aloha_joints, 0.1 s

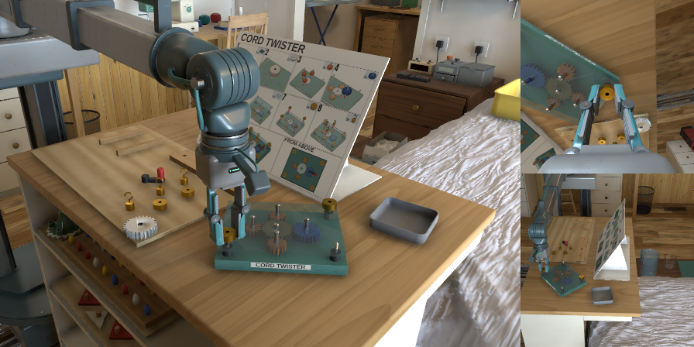R joints 1 85 214 214 0 -85 -166, 936 -21 64, 1 0 -100, -26 -97 0, 23. Torso joints 675. Base. Camera 1342 -390 430, -61 66 -44, 73 69 2
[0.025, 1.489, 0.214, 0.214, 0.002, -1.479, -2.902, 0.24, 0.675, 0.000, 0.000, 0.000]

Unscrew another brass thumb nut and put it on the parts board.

[0.023, 1.507, 0.211, 0.211, 0.002, -1.497, -2.813, 0.00, 0.675, 0.000, 0.000, 0.000]
